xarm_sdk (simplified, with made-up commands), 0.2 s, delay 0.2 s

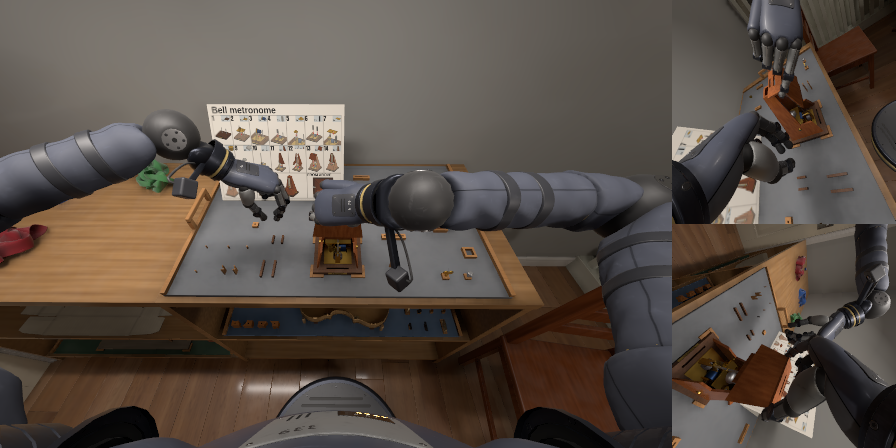R 450 -1 1059, 68 -4 -73, 2 100 -3, 58, tips 16 -4 125, 16 93 126, 7 45 62, -10 43 56, -22 42 51. L 475 148 1027, 0 0 -100, -26 97 0, 13, tips 15 -33 124, 24 -60 125, 6 -61 126, -10 -40 66, -22 -39 60. Base. Head 0 50. Camera 128 1 1410, 64 0 -77, 0 -100 0
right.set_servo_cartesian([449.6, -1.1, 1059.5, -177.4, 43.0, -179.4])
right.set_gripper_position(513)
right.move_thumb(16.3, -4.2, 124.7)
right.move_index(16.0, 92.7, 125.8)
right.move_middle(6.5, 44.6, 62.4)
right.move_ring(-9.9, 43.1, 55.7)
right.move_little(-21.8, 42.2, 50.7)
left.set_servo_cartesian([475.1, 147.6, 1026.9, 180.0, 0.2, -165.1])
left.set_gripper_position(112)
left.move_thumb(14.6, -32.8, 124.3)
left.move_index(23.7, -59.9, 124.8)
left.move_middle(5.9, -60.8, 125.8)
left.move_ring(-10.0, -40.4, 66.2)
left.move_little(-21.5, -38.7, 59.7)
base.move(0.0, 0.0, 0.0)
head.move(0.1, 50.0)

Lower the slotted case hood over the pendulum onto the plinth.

right.set_servo_cartesian([449.8, -1.0, 1051.4, -177.4, 43.5, -179.5])
right.set_gripper_position(376)
right.move_thumb(18.0, 34.8, 123.7)
right.move_index(17.9, 56.3, 122.3)
right.move_middle(6.5, 44.7, 62.3)
right.move_ring(-10.0, 43.4, 55.5)
right.move_little(-21.5, 42.2, 50.6)
left.set_servo_cartesian([474.7, 147.0, 1027.4, 180.0, 0.2, -165.1])
left.set_gripper_position(109)
left.move_thumb(14.3, -33.2, 124.3)
left.move_index(23.7, -59.8, 124.8)
left.move_middle(6.0, -60.8, 125.8)
left.move_ring(-10.1, -40.6, 65.4)
left.move_little(-21.1, -39.2, 59.3)
head.move(0.2, 50.0)
